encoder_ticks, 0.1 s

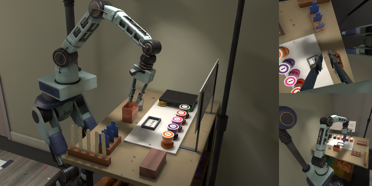R joints -19 36 -18 83 4 77 78, 517 29 175, -25 -12 -96, -94 -20 27, 26. Torso joints 328. Base. Camera 1317 -922 775, -57 71 -41, 77 64 2
1837,2460,1842,2990,2097,2926,2941,26,328,0,0,2048

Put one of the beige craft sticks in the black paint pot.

1867,2369,1851,3115,2039,2799,2769,26,328,0,0,2048
